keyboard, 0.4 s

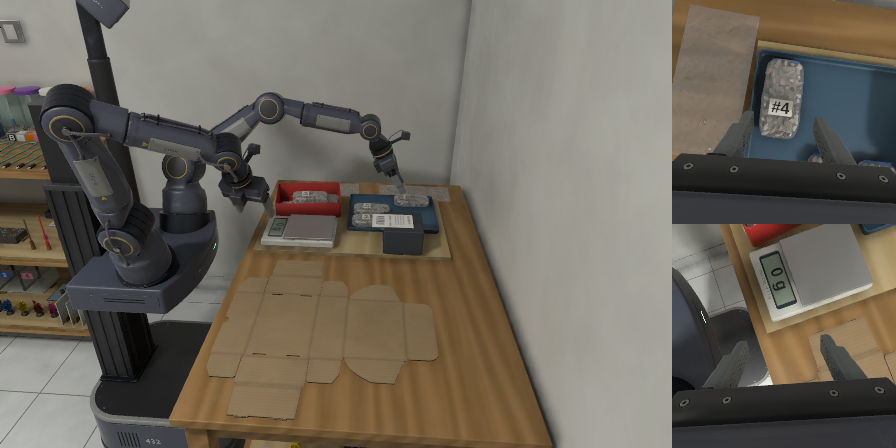R -212 579 1129, 16 88 44, 94 0 -33, 80. L 213 654 1454, 48 88 -1, -3 0 -100, 66. Base. Camera 741, 0 48 88, 100 0 0

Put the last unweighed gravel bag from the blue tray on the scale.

L> d25 f1 w1
